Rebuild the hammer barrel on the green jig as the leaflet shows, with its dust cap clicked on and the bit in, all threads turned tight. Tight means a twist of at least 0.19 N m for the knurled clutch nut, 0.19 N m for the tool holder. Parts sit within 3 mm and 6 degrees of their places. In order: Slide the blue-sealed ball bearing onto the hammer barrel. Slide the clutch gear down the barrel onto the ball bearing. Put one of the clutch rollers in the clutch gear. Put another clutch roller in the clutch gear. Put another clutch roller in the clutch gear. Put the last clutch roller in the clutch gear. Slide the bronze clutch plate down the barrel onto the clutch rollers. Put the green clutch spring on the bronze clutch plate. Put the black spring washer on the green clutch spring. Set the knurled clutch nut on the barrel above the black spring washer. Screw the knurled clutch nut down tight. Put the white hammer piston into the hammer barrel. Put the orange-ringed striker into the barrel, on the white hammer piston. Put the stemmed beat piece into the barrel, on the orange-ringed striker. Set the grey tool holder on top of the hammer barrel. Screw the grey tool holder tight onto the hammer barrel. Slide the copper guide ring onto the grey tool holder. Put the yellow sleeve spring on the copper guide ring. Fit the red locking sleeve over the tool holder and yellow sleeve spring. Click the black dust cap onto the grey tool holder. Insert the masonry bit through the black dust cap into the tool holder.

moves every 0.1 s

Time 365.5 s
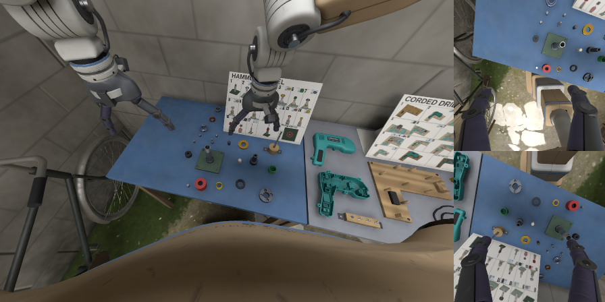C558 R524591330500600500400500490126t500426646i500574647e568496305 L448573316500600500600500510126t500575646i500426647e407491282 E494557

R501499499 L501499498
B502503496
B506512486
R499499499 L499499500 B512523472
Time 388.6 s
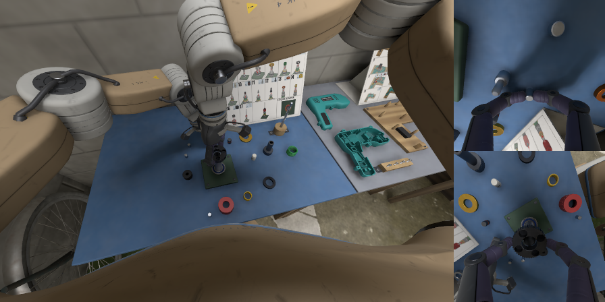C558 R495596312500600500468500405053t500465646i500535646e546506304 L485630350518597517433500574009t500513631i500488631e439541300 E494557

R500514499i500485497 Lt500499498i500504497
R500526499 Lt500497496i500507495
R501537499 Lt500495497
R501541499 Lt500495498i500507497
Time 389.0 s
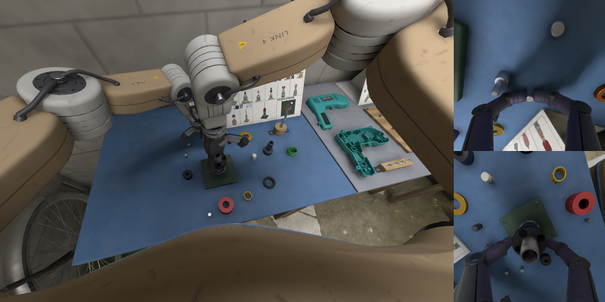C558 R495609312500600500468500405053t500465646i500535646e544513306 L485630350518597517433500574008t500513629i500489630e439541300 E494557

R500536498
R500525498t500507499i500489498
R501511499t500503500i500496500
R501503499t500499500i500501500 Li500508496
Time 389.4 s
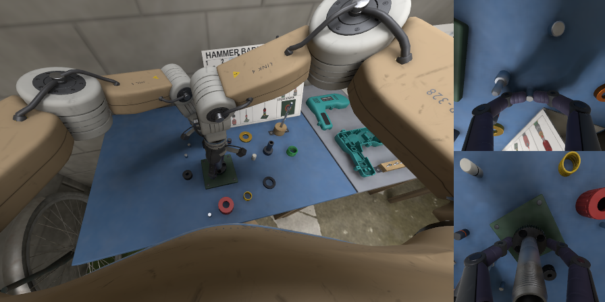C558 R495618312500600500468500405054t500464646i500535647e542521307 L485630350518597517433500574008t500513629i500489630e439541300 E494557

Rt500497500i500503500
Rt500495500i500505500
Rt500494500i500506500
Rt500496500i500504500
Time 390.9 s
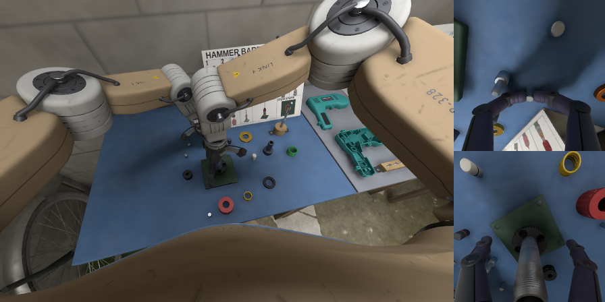C558 R495619312500600500468500405126t500426646i500573647e542521307 L485630350518597517433500574007t500513630i500489630e439541300 E494557

Rt500498499i500501500
R506496498t500512500i500488500
R515492495t500513500i500488500
R528486493t500512500i500489500e524485506 L502494496500499500500
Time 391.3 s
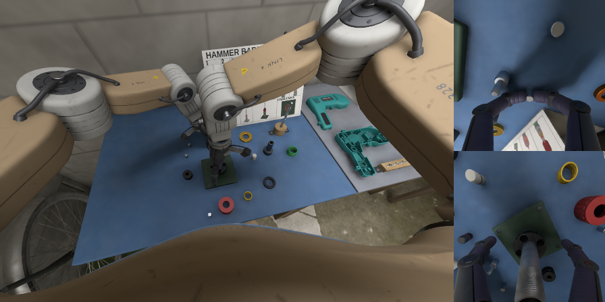C558 R500617311500600500468500405109t500436646i500562647e545520308 L485630350518597517432500574007t500513630i500489630e439541300 E494557

R540481490t500508499i500490499 L504485494500497500500
R548478488t500506500i500489500 L509476488500493500500
R553476488t500505500i500489500 L516469479500487500500
R552476488t500506500i500488500 L519465471500482500500e503481501
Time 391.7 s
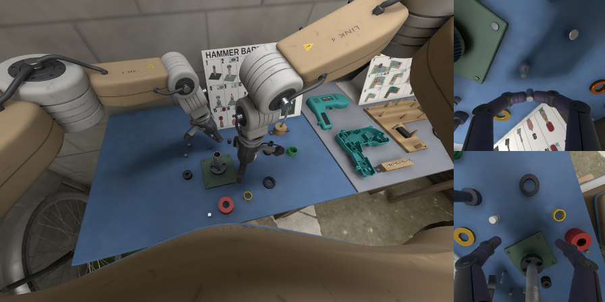C558 R520607307499600501468501405091t500444646i500551647e563511311 L490619344516597519422500563007t500513630i500489630e437536301 E494557

R549477488499500499500t500507500i500489496 L521460467500479500500e509477500
R539482490t500508500i500489492 L519459464499478500500e514470497
R528486493t500508500i500487485 L515457462499477500500e519460494
R516492495t500508497i500488487 L510458460499477500500e517457491
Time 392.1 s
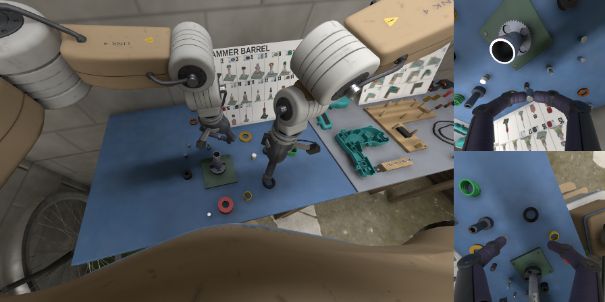C558 R535600304499600501468500405065t500453646i500535636e580505308 L497601329509597524406500535007t500513630i500489630e441523300 E494557

R506496497t500508494i500489491 L505459458499477500500e516454487
Rt500508491i500490497 L500468459498478500500e514459486
R499499499500500499500t500511488i500489499 L496482461498479501500e512469487
Rt500511490i500495500 L495505467499483501500e513483490
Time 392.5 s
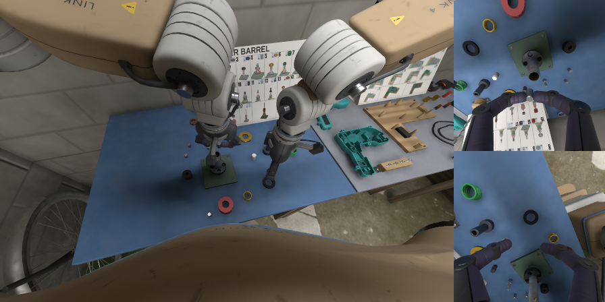C557 R536601303500600500468500405040t500466635i500523631e582504308 L497591313501597525400500504007t500513630i500489630e446506295 E494557

Rt500509493i500495500 L495530475499487500500e514502497
Rt500506497 L496545484499492500500e512521505
R499498499t500505499 L498547492499496500500e508534510
Rt500505500 L498541497e504536510
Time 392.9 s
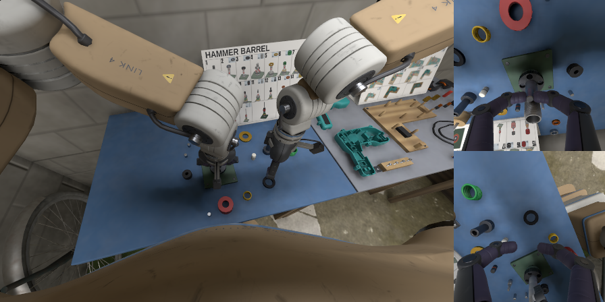C557 R536600304500600500468500405029t500474630i500519631e582504308 L496610308498597524400500494007t500513629i500489630e452513295 E494557

L499530498e500530508
Rt500504499i500496498 L499517498
Rt500504500i500499500 L499507498
Rt500501499i500498499
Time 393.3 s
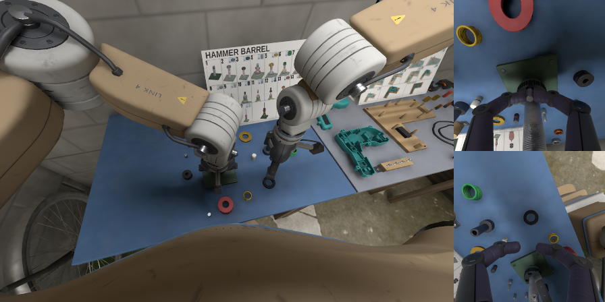C557 R536601303500600500468500405022t500479630i500517630e582504308 L496617307498597524400500494007t500513629i500489630e453521297 E494557

Rt500502499i500496499
Rt500501500i500501501
Ri500502501
hold
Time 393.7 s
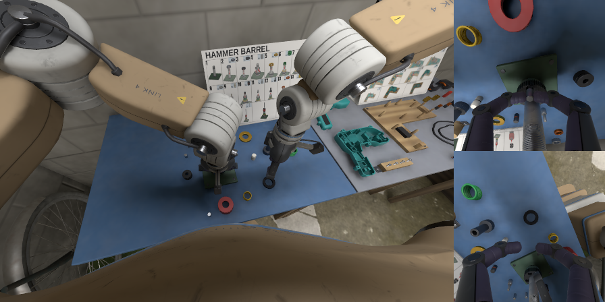C557 R536601303500600500468500405021t500480630i500518630e582504308 L496617308498597524400500494007t500513629i500489630e453521297 E494557

R498498499 L498499499
hold
R498499499
hold
hold
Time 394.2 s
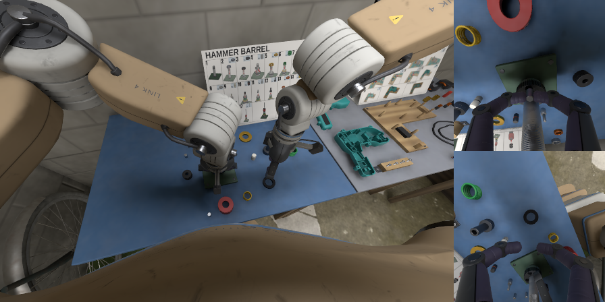C557 R535601303500600500468500405022t500480630i500519631e581504308 L496617308498597524400500494007t500513629i500489630e452521297 E494557

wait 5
L500499500
hold
L500501500
L499504499
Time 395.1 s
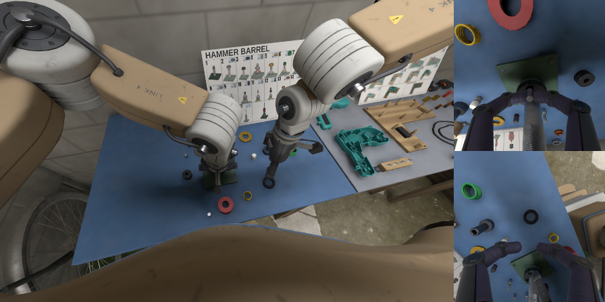C557 R535601304500600500468500405022t500480630i500519631e581504308 L496617308498597524400500494007t500513629i500489630e453522297 E494557

L499504499
L499502499e497508502
L500501499
L499501499
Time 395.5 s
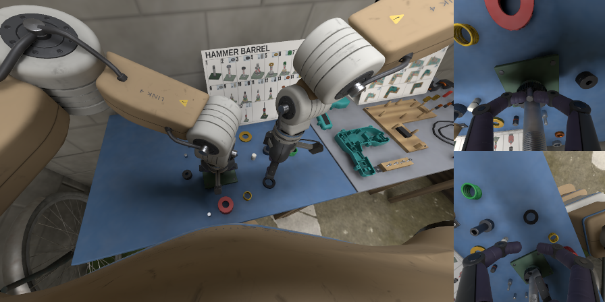C558 R535600303500600500468500405022t500480630i500519631e581504308 L496619308498597524400500494007t500513629i500489630e452524298 E494557

hold
hold
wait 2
Lt500497498i500506497
Lt500499499i500502499
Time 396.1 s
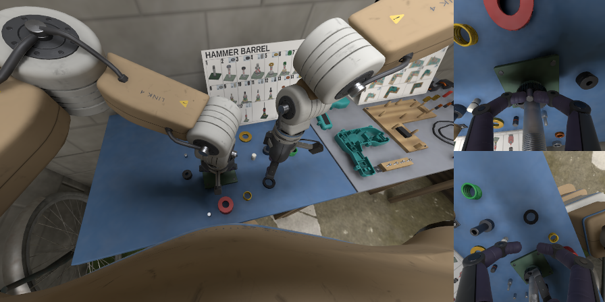C557 R535600303500600500468500405022t500480630i500519631e581504308 L496619308498597524400500494008t500513629i500489630e452524298 E494557

Lt500501500i500499500
Lt500503500i500497500
Lt500505500i500495500
hold
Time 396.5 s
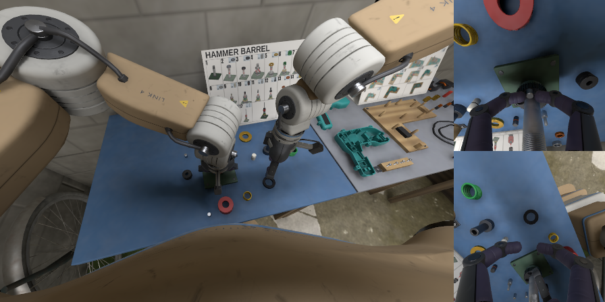C557 R535600303500600500468500405022t500480630i500519631e581504308 L496619308498597524400500494015t500517630i500486630e452524298 E494557

Lt500502500i500496500
hold
Li500498500
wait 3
L498497488500501500500t500501500i500499500
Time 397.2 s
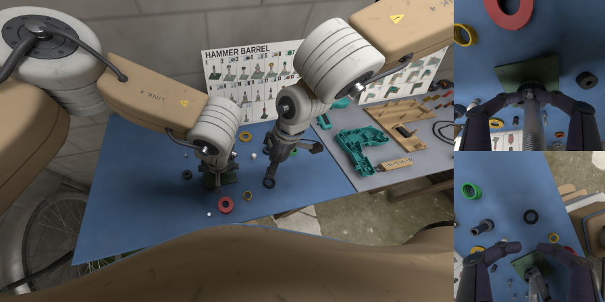C557 R535600303500600500468500405022t500480630i500519631e581504308 L496619308498597524400500494020t500518630i500482630e452524298 E494557

L495495479499504500500
L481496479497514500500
L465499487495524500500
L454503505493532501500
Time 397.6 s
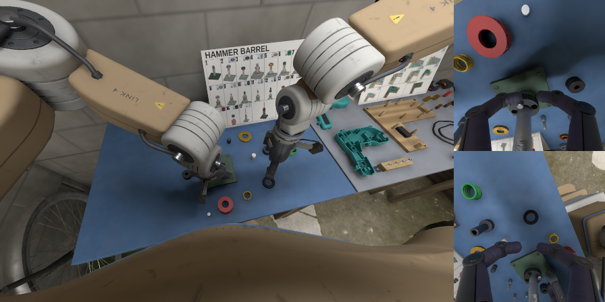C557 R535600304500600500468500405022t500480630i500519631e581504308 L490618301501598521400500508021t500519630i500481630e443523300 E494557

L452506522492537503500
L456508534492540504500e450499498
L461508541492540505500e470497497
L469506543494537505500e491496498
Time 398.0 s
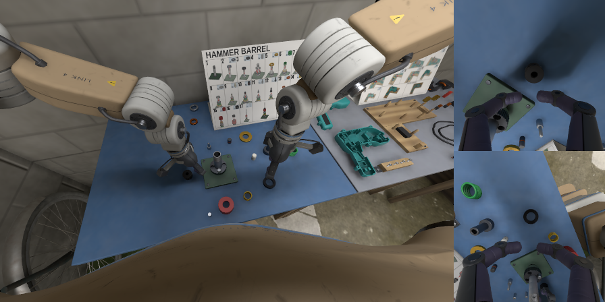C558 R535600303500600500468500405022t500480630i500519631e582504308 L470622314505600506423500564021t500519630i500481630e423523300 E494557

L476505540496532505500e506500501
L484503531497525504500
L490501520499517503500
L495501510500509502500
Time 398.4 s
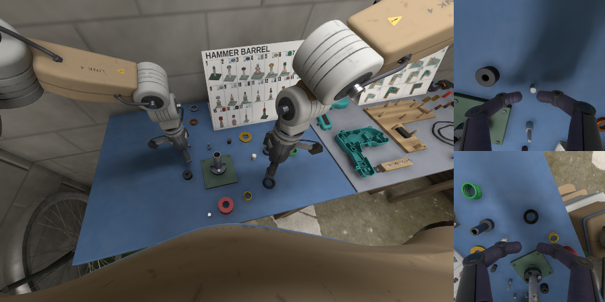C558 R535601303500600500468500405022t500480630i500519631e581505308 L463624326501600500450501586021t500519630i500481630e426523300 E494557

L498499503
hold
hold
hold
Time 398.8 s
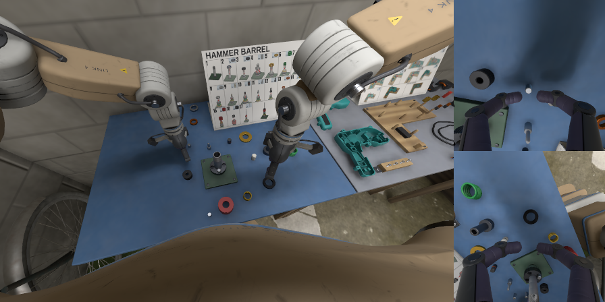C558 R535601303500600500468500405022t500480630i500519631e581504308 L462624328500600500454500589021t500519630i500481630e427523300 E494557

hold
hold
L501499498
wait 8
L499505498
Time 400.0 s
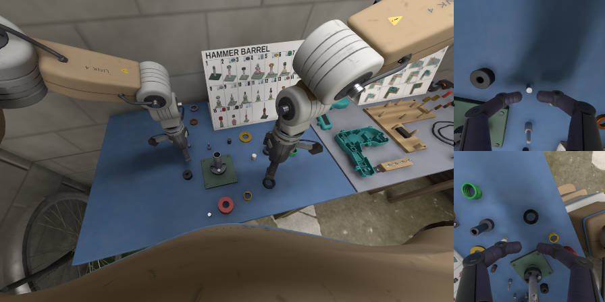C558 R535601303500600500468500405022t500480630i500519631e581504308 L463625328500600500454500589021t500519630i500481630e427523300 E494557

L499511498t500495500i500505500
L499513499
L499510499
Lt500497500i500505500
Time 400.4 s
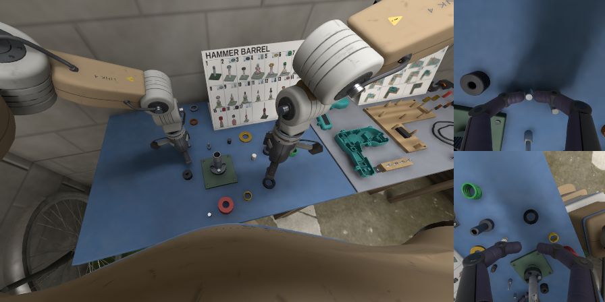C558 R535601303500600500468500405022t500480630i500519631e581505308 L462630328500600500454500589013t500515630i500486630e427527301 E494557

L500500498i500505500
Lt500497500i500505500
Lt500501500i500501499
Lt500499498i500504497
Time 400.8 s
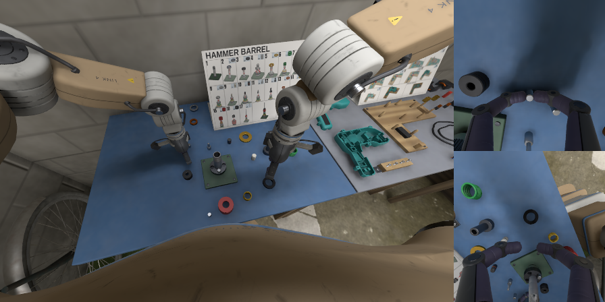C558 R535601303500600500468500405022t500480630i500519631e581505308 L462630328500600500454500589010t500514630i500488631e427527301 E494557

Lt500497497i500507495
R498499498500499500500 L500498499t500496497
R490502492501493501500 L503491497500505500500t500495498i500507497
R479506485501486503500 L508485496500512500500
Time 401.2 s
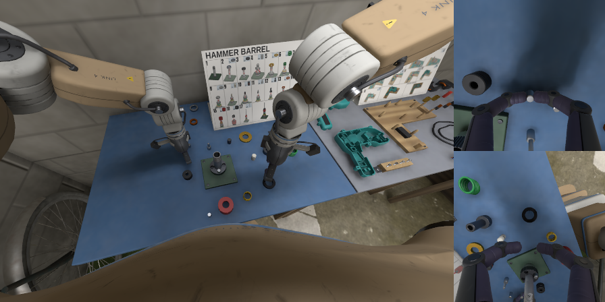C558 R532602301499600501475500403022t500480630i500519631e580505308 L463628327500600500459500591008t500513629i500489630e427526301 E494557

R467510477501479505500 L516482493500526500500
R458513472501473507500 L525484490500539500500
R452515468500469508500e458515502 L531484488500547500500
R449516465499467508500 L534483488500551500500
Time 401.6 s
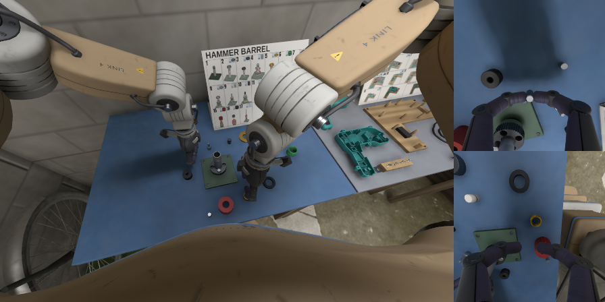C558 R514608290490600499515500401022t500480630i500519631e564509310 L474621324500600500516500599008t500513629i500489630e435519300 E494557

R450517465498467508500 L533483487500551500500e526488495
R452519467497467508500 L533484488500551500500e523495496
R455523470497470507500 L532487488500549500500e522498496
R462524475497475506500 L529492489500544500500e522500496
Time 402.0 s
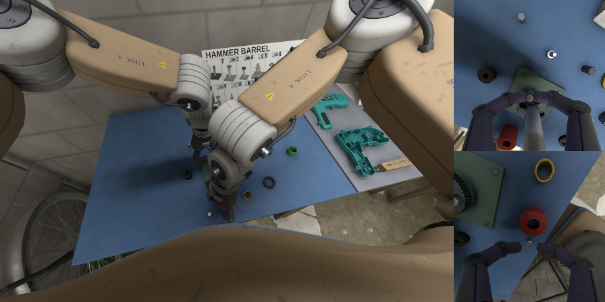C558 R494617276484598488558499418022t500480630i500519631e546519309 L488615319500600500578500562008t500513629i500489630e446515298 E494557

R474522482498483505500 L522499492500533499500e517506498
R486518491499491503500 L513504495500521499500e510510500
R494511497500496502500 L507504497500510500500e504509501
L503501498500503500500e501505501
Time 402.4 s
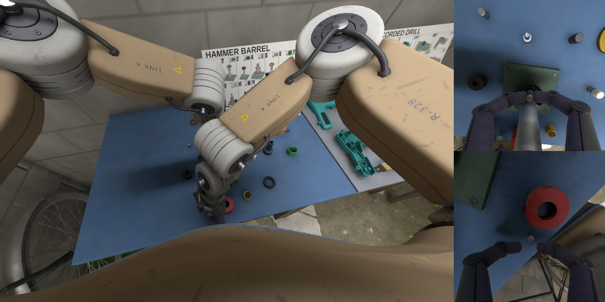C558 R488624273482597484568500426022t500480630i500519631e540527307 L494617317500600500592500539008t500513629i500489630e451517297 E494557

R501500499 Le501501500
hold
hold
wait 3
R501499500
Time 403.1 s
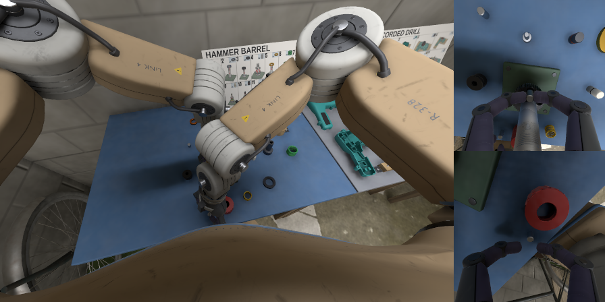C557 R488624273482597484568501426022t500480630i500519631e540527307 L494617317500600500592500539008t500513629i500489630e451517297 E494557

hold
R501499499
hold
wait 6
L500501498
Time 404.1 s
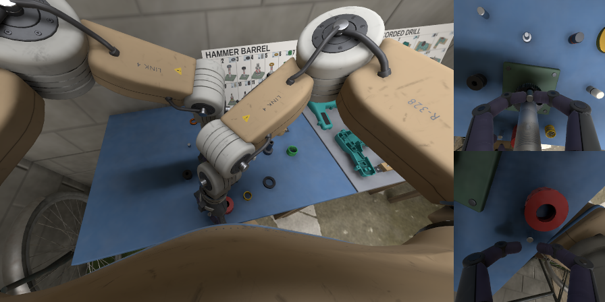C557 R488624273482597484568501426022t500480630i500519631e540527307 L494617317500600500592500539008t500513629i500489630e451517297 E494557

L500503498
L500503499
L500502499e499507502
L500502499e499508502
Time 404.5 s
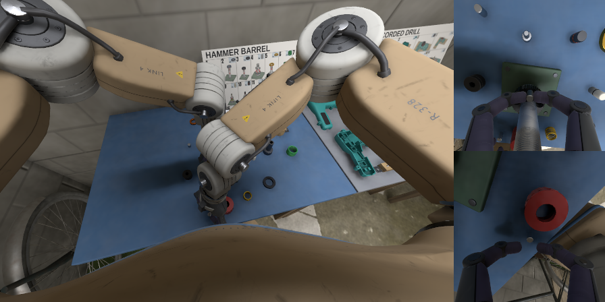C557 R488624273482597484568501426022t500480630i500519631e540527307 L494619317500600500592500539008t500513629i500489630e451519297 E494557

L499502499e498508502
L500501499501501500500
L500499498
hold
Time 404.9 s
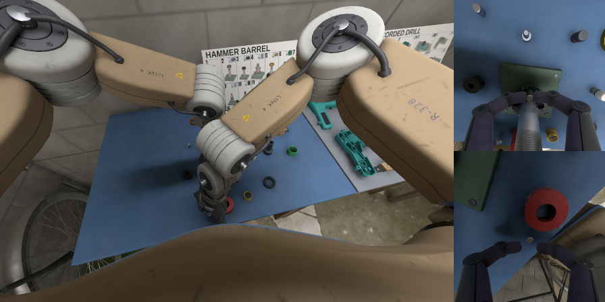C558 R488624273482597484568501426022t500480630i500519631e540527307 L494619317500600500592500538008t500513629i500489630e450521298 E494557

hold
R500505499
R500511499t500505500i500495500 Lt500497499i500506498
R500512498 Lt500499499i500502499
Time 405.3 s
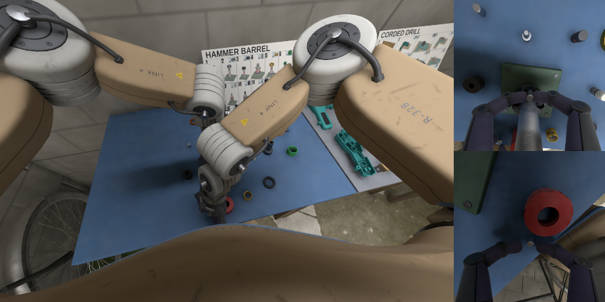C557 R488627273482597484568501426018t500482630i500517631e540529307 L493619317500600500592500538008t500513629i500489630e450521298 E494557

R500509498t500505500i500495500e503514502 Lt500501500i500499500e501501500
R500504499500500500500t500503500i500495500e506514503 Lt500503500i500497500
R501501499t500503500i500495500 Lt500504500i500496500
Ri500495500
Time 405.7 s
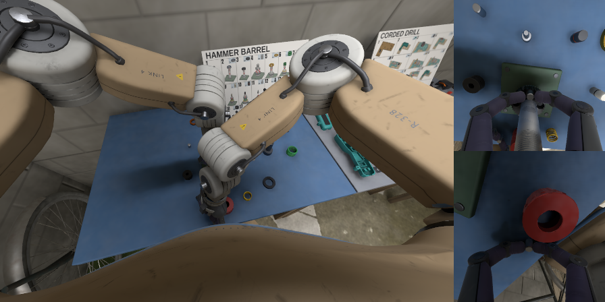C558 R488630273482597484568500426009t500486630i500512631e541534308 L493620317500600500592500538015t500517629i500486631e450521298 E494557

Rt500499500i500498499 L500499499i500497500
Rt500501498i500496497
Rt500503497i500493495 Li500498500
R500497499t500505497 L499498500500498500500t500501500i500497500
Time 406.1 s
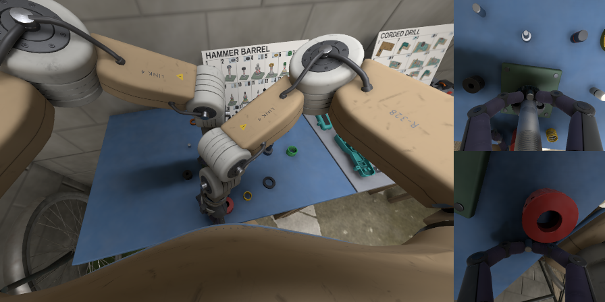C557 R488630273482597484568500426008t500486629i500510630e541534308 L494620317500600500592500538018t500518629i500484630e450521298 E494557

R500487499t500505498i500493497 L494493503500492500500t500502500
R503475501500501500500 L487489509500484500500
R514468510500505500500 L476491518500471500500t500501501
R527468522500510500500 L466497525500459500500
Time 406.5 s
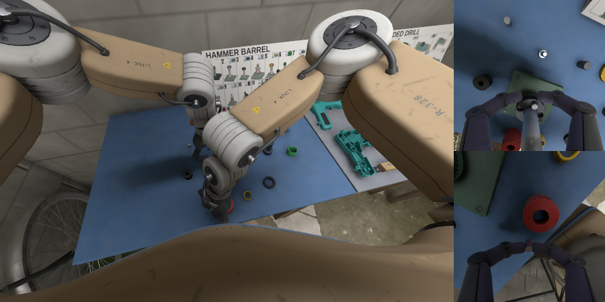C557 R492619276481597486564501423007t500487629i500510630e545528310 L486617324500600500575500566022t500520630i500481631e446520299 E494557

R537477536499515500500 L461500530500452500500
R540489547499518499500 L460502531500451500500
R536494556500520499500 L460506530500452500500
R524495559500519500500 L465510525500457500500
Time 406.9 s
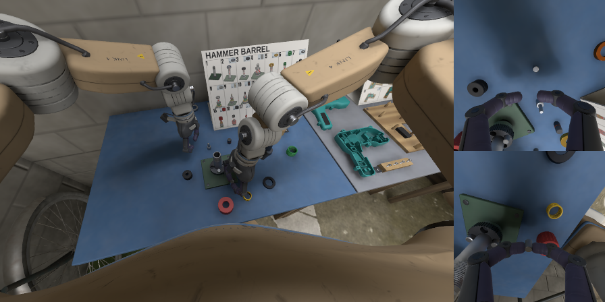C558 R507615297478597490541500409007t500487629i500510630e568523314 L469619337501600500514500599022t500520630i500481631e435526301 E494557

R504498555500517500500 L476513517500470501500
R486502546500515499500 L486514509501484501500
R477505525501509499500 L494509502501494500500
R475505506501504500500e475504499 L497503499501498500500
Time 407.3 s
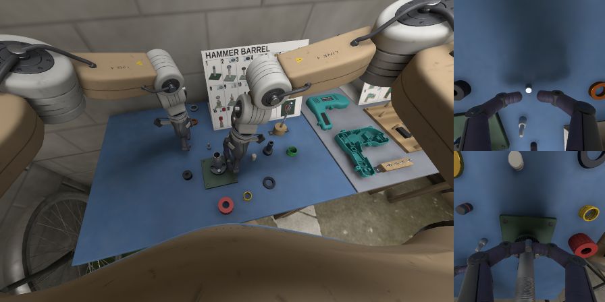C558 R502616313477597494524499403007t500487629i500510630e569525314 L464624340500600500491500600022t500520630i500481631e434532301 E494557

R483503497
hold
hold
hold
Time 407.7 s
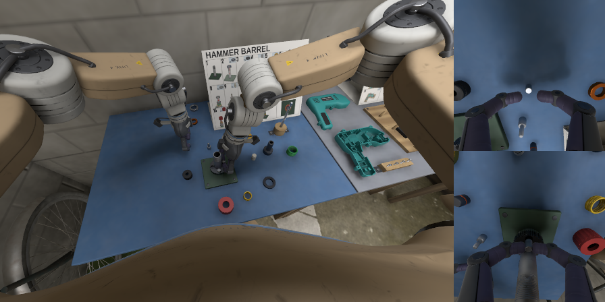C558 R499616313476597494524500403007t500487629i500510630e565524314 L464624341500600500491500600022t500520630i500481631e433531301 E494557

hold
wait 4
R500501499
R500504499
R500504498
